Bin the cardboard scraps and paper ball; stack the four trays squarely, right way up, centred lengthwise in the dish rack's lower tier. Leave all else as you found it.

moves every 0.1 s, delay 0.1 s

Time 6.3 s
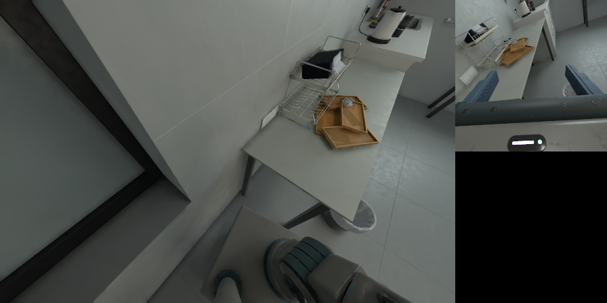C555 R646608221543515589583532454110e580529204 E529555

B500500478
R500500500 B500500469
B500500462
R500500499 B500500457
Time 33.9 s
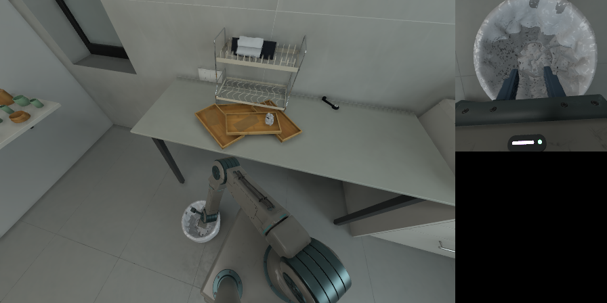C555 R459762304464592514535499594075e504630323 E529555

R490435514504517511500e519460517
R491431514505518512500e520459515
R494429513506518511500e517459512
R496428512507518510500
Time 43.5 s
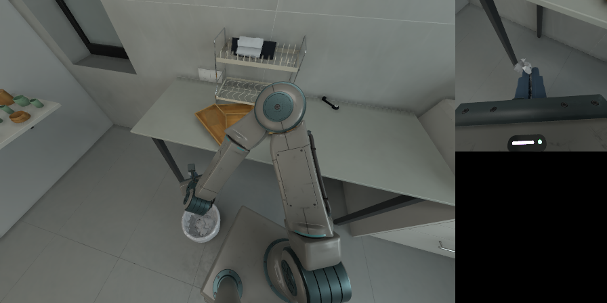C555 R462666324470565570592500539002e528559319 E529555

R485565480496486498500
R488567482495485498500
R490568484494484497500
R493568486493484496500
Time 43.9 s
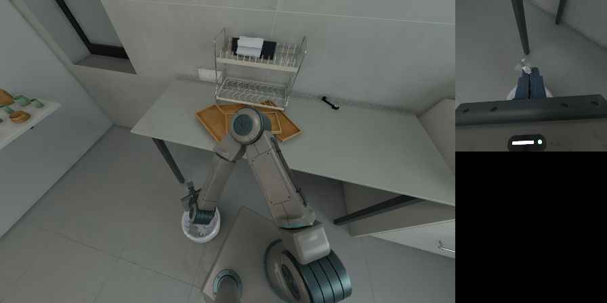C555 R457690318461570560583499556002e518583327 E529555

R495568487493483494500
R496569488492483494500
R498569488492483493500e493544503
R500569489493483492500
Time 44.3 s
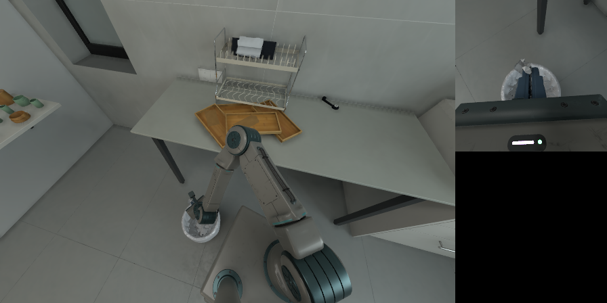C555 R455723312455580539565499576002e515603330 E529555

R501568489493483491500
R502569490493483490500e486539493
R503568490494482490500e482538489
R504568490494482489500e479538485
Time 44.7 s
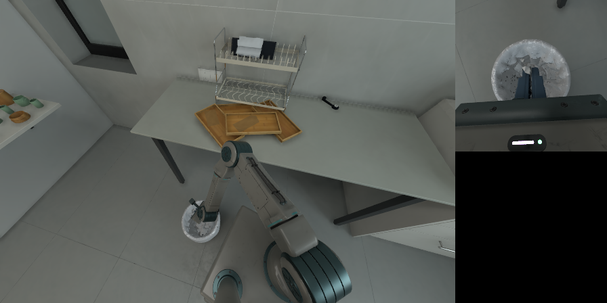C555 R457752308460589521544499590002e509620327 E529555

R505563492495484489500e478536482
R504555493496486490500e478532480
R504542494497489493500e482525482
R503529496498492495500e487518486
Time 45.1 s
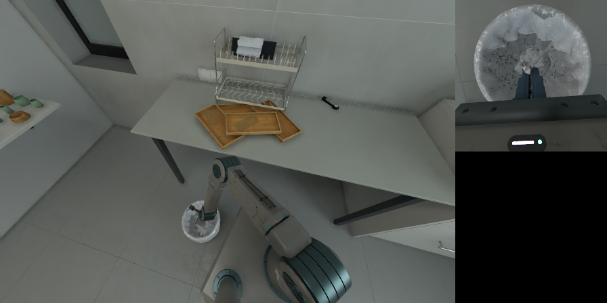C555 R458772305468594509528500596002e501634320 E529555

R502514498e493509492
Re497502497
R500500500
hold
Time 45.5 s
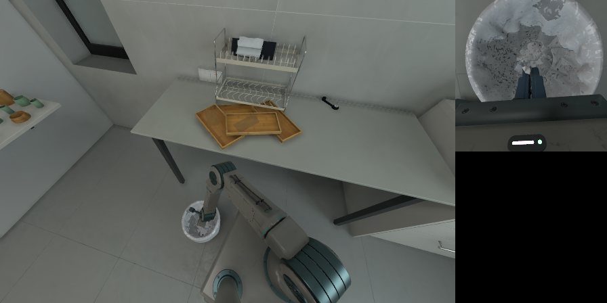C555 R458776304470595508524500597002e499637318 E529555

R500500500500499500540
R500499500500499500540
R500499500500500500540
R500500500500500500540
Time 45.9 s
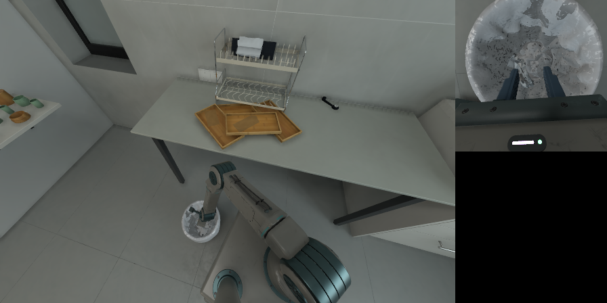C555 R458776305470595508524500597049e499637318 E529555

R500500500500500500536
hold
hold
hold
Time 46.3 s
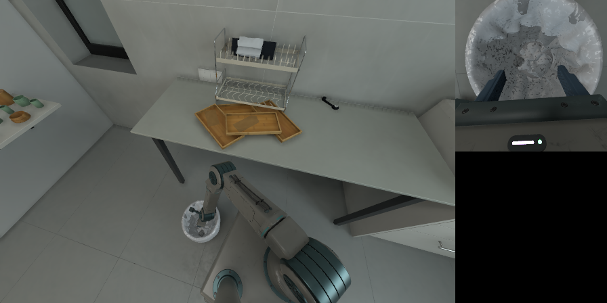C555 R458776305470595508524500597085e499637318 E529555

hold
hold
hold
hold
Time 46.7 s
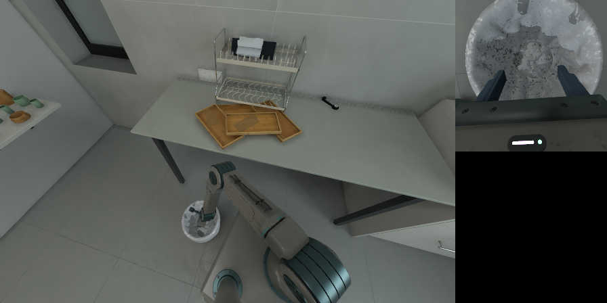C555 R458776305470595508524500597085e499637318 E529555

R499487501501503502500
R498472504502507505500
R497455507503512508500
R497445508504515509500
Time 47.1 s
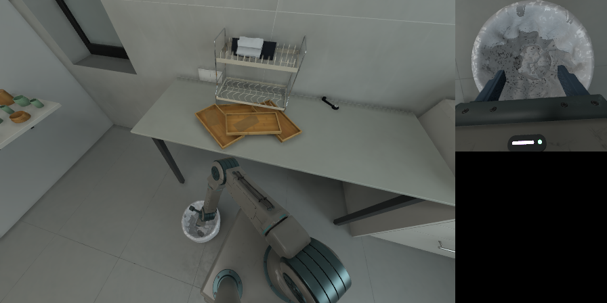C555 R458766306465593513533499594085e504630323 E529555

R496436510504517510500e523463519
R497432510505517511500e520460515
R498429511506517511500e519459512
R498429511507518510500
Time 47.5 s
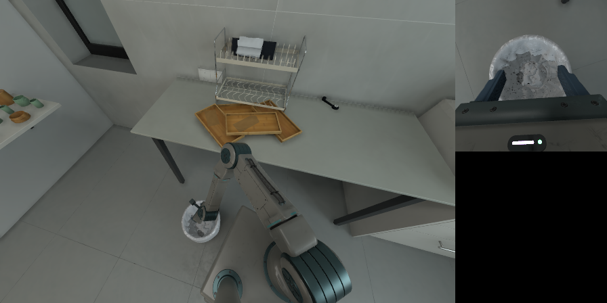C555 R456734311456584531557499582085e513614330 E529555

R499430511507518509500
R500430511507517508500e507457499
R502430512507517507500e504454495
R503429513507518507500e506454493
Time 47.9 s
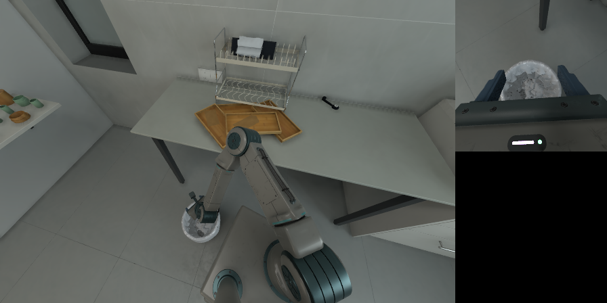C555 R457705315457575550576500565085e517596330 E529555

R505430513507518506500e506453490
R507430514507517505500
R508431515506517503500
R511432516505517502500
